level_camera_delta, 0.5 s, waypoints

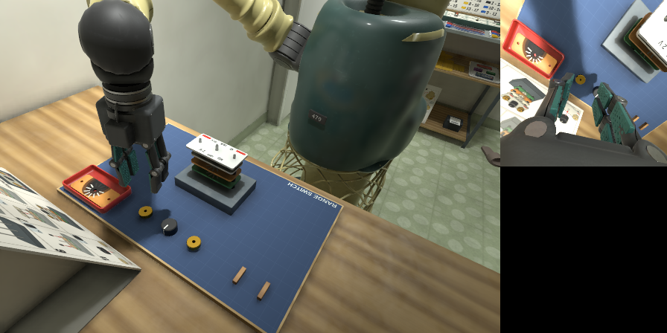R -152 370 389, 0 100 0, 98 0 -19, 44. Camera 1291, 6 65 76, 100 -10 0

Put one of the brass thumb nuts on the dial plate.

R493562495499428500500
